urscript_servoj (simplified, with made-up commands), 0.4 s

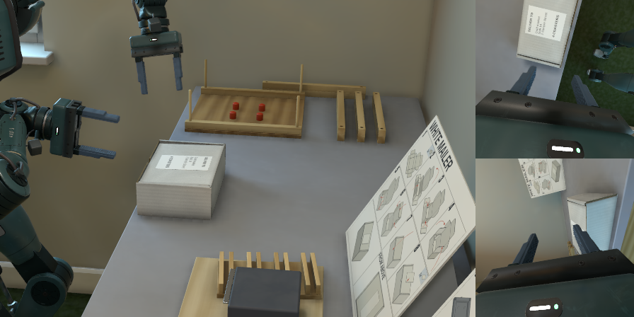R joints 45 29 -101 136 -44 -109 -5, 372 -76 961, 99 -1 -14, -14 -1 -99, 70. L joints 117 51 -117 117 -77 56 -30, 435 143 1000, 17 -33 -93, -99 -2 -17, 70. Torso joints 393. Base. Camera 779 -1554 1575, -9 91 -40, 99 11 2
right: servoj([0.7928, 0.5076, -1.7592, 2.3820, -0.7707, -1.9074, -0.0924])
right: rq_move(93)
left: servoj([2.0431, 0.8867, -2.0507, 2.0461, -1.3384, 0.9761, -0.5209])
left: rq_move(92)
set_torso([0.393])
set_base([0.000, 0.000, 0.0000])

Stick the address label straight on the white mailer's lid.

halt
